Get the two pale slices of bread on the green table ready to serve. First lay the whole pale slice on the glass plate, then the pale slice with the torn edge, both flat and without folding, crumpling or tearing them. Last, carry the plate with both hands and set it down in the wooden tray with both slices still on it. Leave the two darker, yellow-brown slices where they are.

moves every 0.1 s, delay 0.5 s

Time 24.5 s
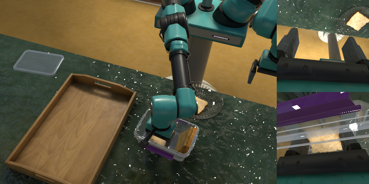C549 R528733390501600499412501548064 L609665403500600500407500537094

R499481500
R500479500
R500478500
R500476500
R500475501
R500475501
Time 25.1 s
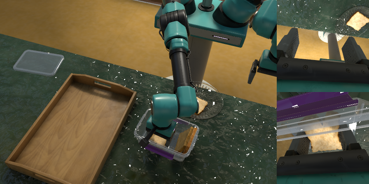C549 R528729390501600499412501548064 L609665403500600500407500537094

R500475501
R503479503500498500500
R505480506500496500500
R507483509500494501500
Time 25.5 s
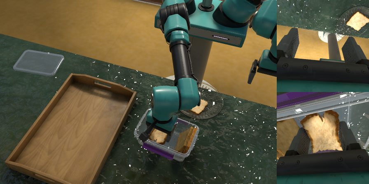C549 R528719390501600499412501548064 L609665403500600500407500537094

R510487511500491501500
R515491516500488500500
R518495520500486500500
R520497522500484501500
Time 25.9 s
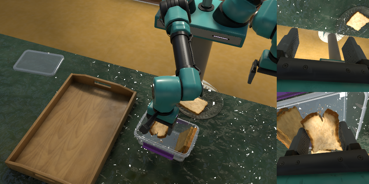C549 R528709391501600499411501546064 L609665403500600500407500537094

R521499523500482501500
R522499523500482501500
R521499524500483501500
R521500523500483501500
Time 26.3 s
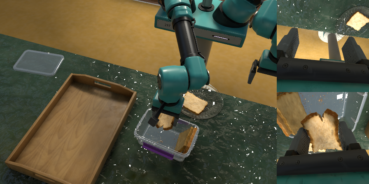C549 R534704397500600499405500532064 L609665403500600500407500537094

R521501522500483501500
R520504522500483500500
R521506523500483500500
R520508522500484501500
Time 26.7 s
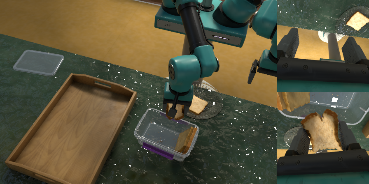C549 R542703406498600498400498509064 L609665403500600500407500537094

R521510521500484501500
R521512522500483501500
R520512522500483501500
R521512522500483501500
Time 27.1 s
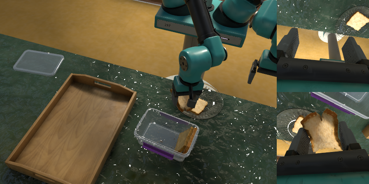C549 R551704416497600497402497483064 L609665403500600500407500537094

R520512521500484500500
R520512522500484500500
R520511522500484501500
R521512521500483501500
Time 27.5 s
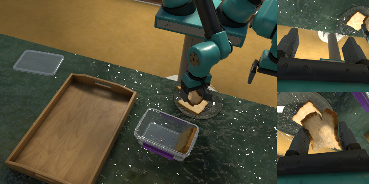C549 R562709427496600496411495455064 L609665403500600500407500537094

R519511520500484501500
R511507513500491500500
R504502504
hold
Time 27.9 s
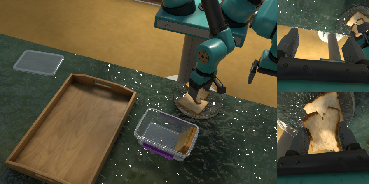C549 R571715437496600495425494434064 L609665403500600500407500537094

hold
hold
hold
R491500513503507501472
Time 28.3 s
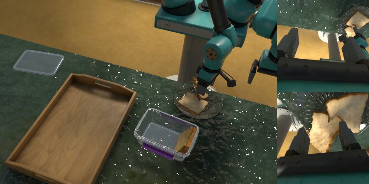C549 R577718443496600494438493422064 L609665403500600500407500537094

R482501526506513503500
R479501529507515503500
R480502529508516502500
R480503528508516502500
R481505527507515503500
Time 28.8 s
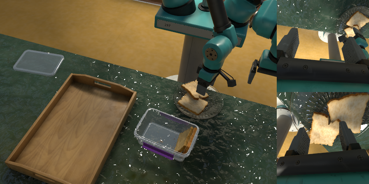C549 R577718444496600495437493423064 L609665403500600500407500537094

R482505526506514503500
R484505523506512502500
R490504514504507501500
hold
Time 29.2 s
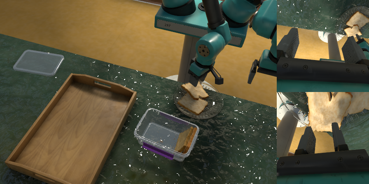C549 R569719455493600505422498437036 L609665403500600500407500537094

hold
hold
R502506498
R503512497
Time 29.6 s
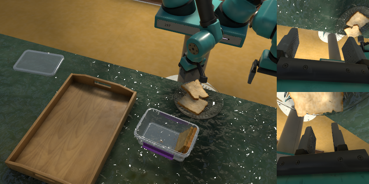C549 R560721467492598517410500456036 L609665403500600500407500537094

R504513495
R504510494
R504506492500498500500
R504502491500497500500
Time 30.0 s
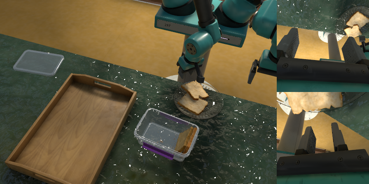C549 R560722467492598518410500456036 L609665403500600500407500537094

R504500491500495500500
R504500492500494500500
R503501493500494500500
R503501492500493500500
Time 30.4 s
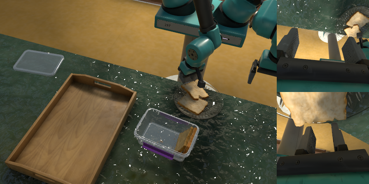C549 R562727465492598518411500455036 L609665403500600500407500537094

R503500492500493500500
R503500493500493500500
R503501493500493500500
R503501493500493500500
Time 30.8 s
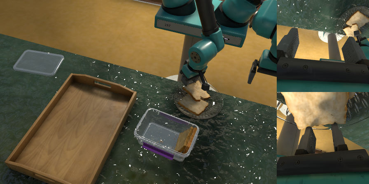C549 R564727461490598517414500448036 L609665403500600500407500537094

R501501496
R499500499
R497497503
R495494507499501500500
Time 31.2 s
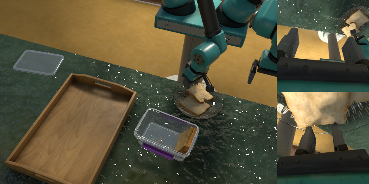C549 R565727458488598516421501439036 L609665403500600500407500537094

R495489510497504498500
R495484510496507497500
R495481510495508497500
R496483509495508496500
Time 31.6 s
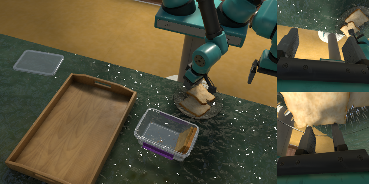C549 R565727457488598516423501437036 L609665403500600500407500537094

R498489506497505497500
R500496502499502499500
hold
hold
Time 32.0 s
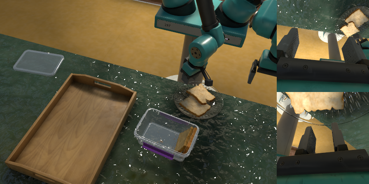C549 R563722461491599512418500442036 L609665403500600500407500537094

R506502501498506496492 L499508505501499503460
R511504503496512492500 L497517510501498507460
R513504503496515490500 L497520512501498508460
R513503502496515490500 L497519512502498508460
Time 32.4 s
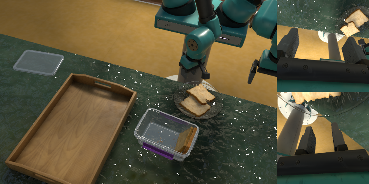C549 R562718463495600508415500448036 L609665403500600500407500537094

R512502501496515491500 L497519511502498508460
R511501501496516491500 L497519511501497508466
R510500501496516491500 L497519512501497508500
R510500500496515491500 L497519512502498508500
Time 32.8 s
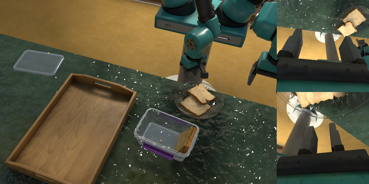C549 R565719464504600504409505458028 L609670406494600501407494535075

R509500499496516491500 L497519512502498508500
R507500500496516491500 L497519511501498508500
R506500500496516491500 L497518511501498508500
R506500499497516492500 L497519511502498508500
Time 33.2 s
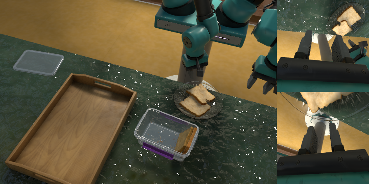C549 R571720464519598494403518483028 L607679412480598503407480531035

R505500499497516492500 L497519511502498508500
R504500499497516492500 L498519512502498508500
R502500499497516492500 L498518512501498508500
R501501499497516492500 L497519512501498508500
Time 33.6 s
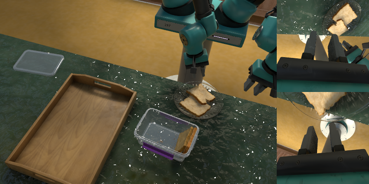C549 R574720464530594482405531506028 L606688417468595505409468527028

R500501499497516493500 L497519511502498508500
R499500500497516493500 L497519511502497508500
R498500500497516493500 L497518511502498507500
R496501499498517493500 L497518510501498507500
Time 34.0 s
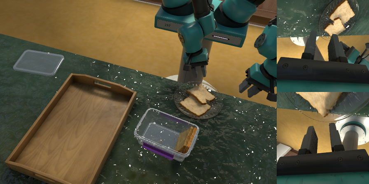C549 R576719463535589470414543527028 L604696422457590506413457524028

R495501500498516493500 L497518509501498506500
R494501501497516494500 L498517508501499505500
R493501501497516494500 L498516507501499505500
R492501501497516494500 L497515506501499504500
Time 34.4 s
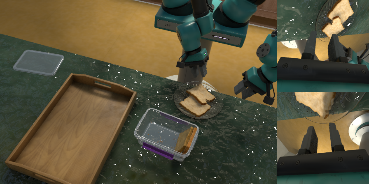C549 R575720463536583457428553544028 L603705427446584506418446520028

R491501502497516495500 L497515504501499503500
R490501503497516495500 L497514503
R489501503497516495500 L497513502500500501500
R487501503497516495500 L497514502
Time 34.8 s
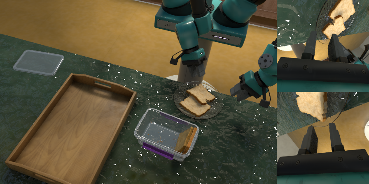C549 R573720463532579447444561557028 L602711430440580506422440517028

R487501505496516496500 L497514501
R487502505496515497500 L496513501
R493511501498509498500 L497513501
R498519497 L498512501
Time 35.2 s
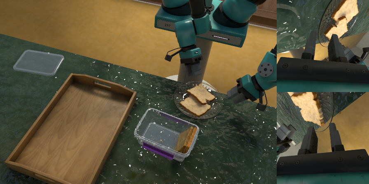C549 R568720464523573436467568566028 L600719432437577506424437516028

R501514497 L499508501
R501505499
hold
hold
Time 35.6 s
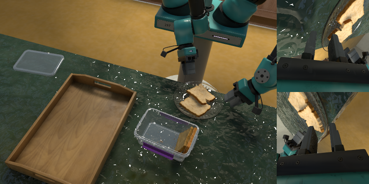C549 R563723466513569429484572567028 L599724432437577506424437516028

R501502495 L495502500
R502504491 L490504501
R502504490 L489504501
R503503490 L490504501
R503503491 L490503502
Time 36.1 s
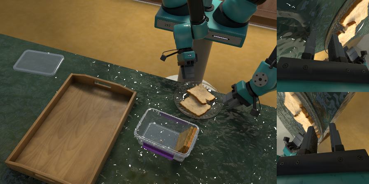C549 R564726465513569429485572567028 L598727432437577506424436516028

R502503492 L490503502
R501502492 L490504502
R502502493500500500489 L490505501500500501489
R501503498 L493506501
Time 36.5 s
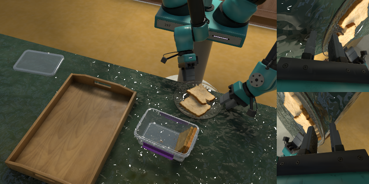C549 R564728462513569429485572567028 L595728433437577506424437516028

R500503501500500500476 L498506500500499501477
R499503503 L502505499
R499503503 L502506499499500501500
L502506499
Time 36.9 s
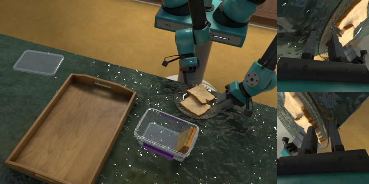C549 R565729458513569429484572567028 L592728433437578506424437516028

hold
hold
R498497503 L502500499
R498491503 L502493499
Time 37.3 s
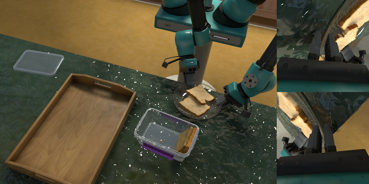C549 R565730458513569428485573567009 L591729433437577507424436514013

R498484503 L501485499
R498480502 L501480498
R497475502 L501474498
R496470502 L500470497
